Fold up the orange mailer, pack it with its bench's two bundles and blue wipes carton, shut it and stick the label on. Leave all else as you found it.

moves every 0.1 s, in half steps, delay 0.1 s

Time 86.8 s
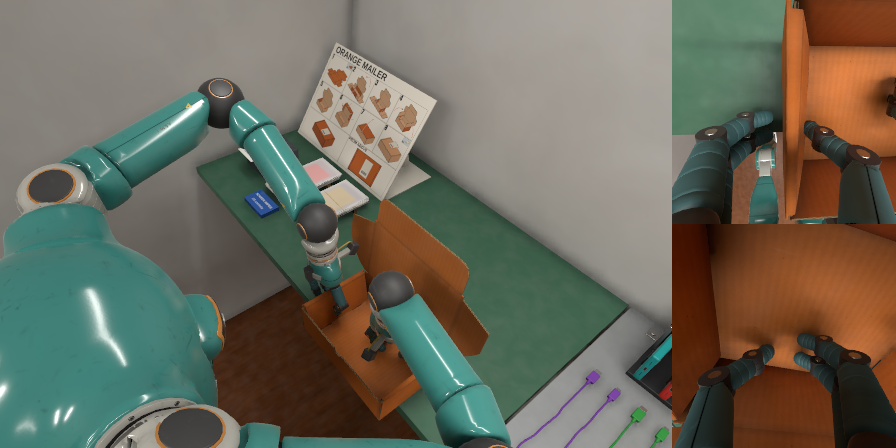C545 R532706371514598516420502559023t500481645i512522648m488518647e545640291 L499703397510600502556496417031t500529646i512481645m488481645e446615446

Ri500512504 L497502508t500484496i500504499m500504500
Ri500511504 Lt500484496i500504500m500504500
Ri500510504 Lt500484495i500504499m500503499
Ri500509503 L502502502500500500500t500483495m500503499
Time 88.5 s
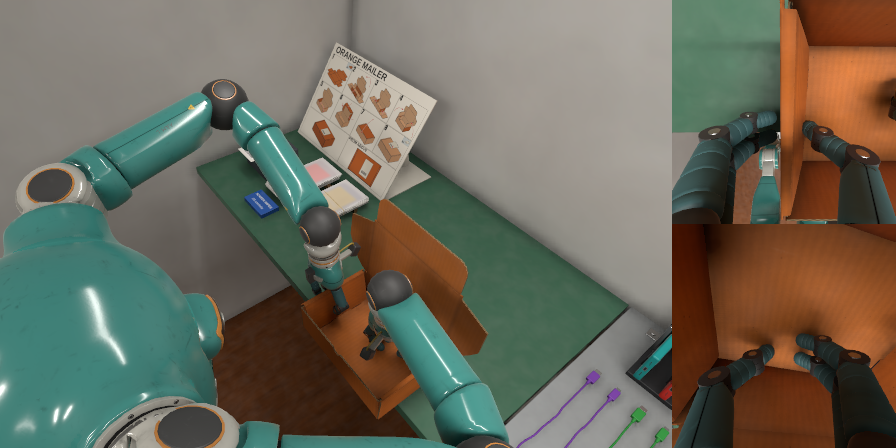C545 R531706372514598516420502559022t500481645i512521647m488518647e545640291 L500703397506600507557502418026t500528645i512484644m488485644e448614443

Ri500499502 L505508495520496515500t500496499
L507508493520496515500
Ri500498502 L507506493518498513500t500497500
Ri500498502 L505506497511500508500
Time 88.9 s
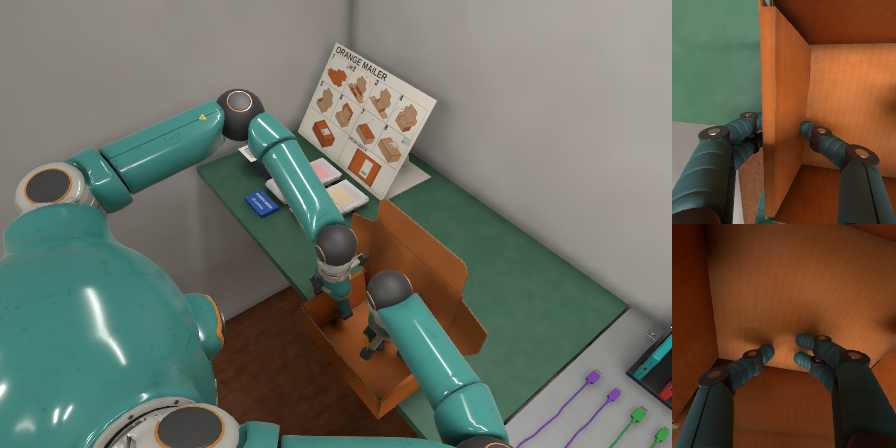C545 R531706372514598516420501559022t500481645i512521647m488518647e545640291 L500704396496597522557521421024t500525644i512484644m488485644e457614434

Ri500497502 L502504498505500505500
hold
Ri500497502 L502504500500500500500t500497500i500498501m500498501
Ri500497502 Lt500489497i500505499m500504499
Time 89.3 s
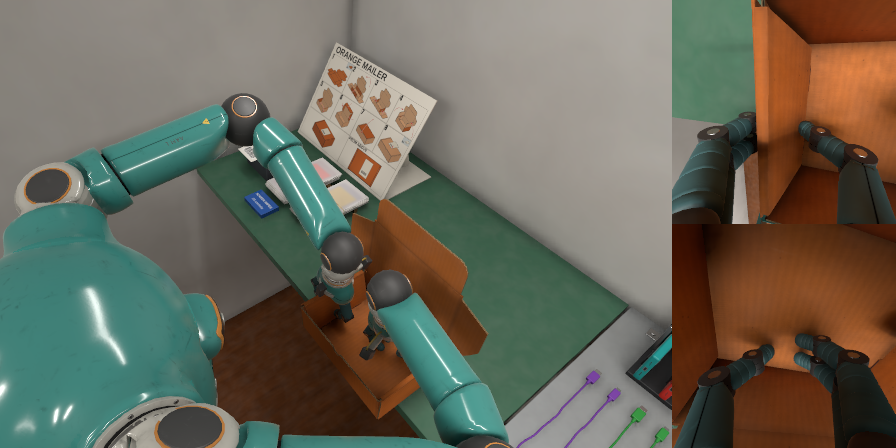C545 R531706372514598516420501559021t500481645i512520647m488518647e545640291 L501704396493596525557525421024t500524644i512483645m488484644e460614430

Lt500482493i500512496m500512496
Ri500496501 Lt500480492i500515495m500515495
L500504502t500480493i500516495m500515495
Ri500496501 L499502504493502495500t500481493
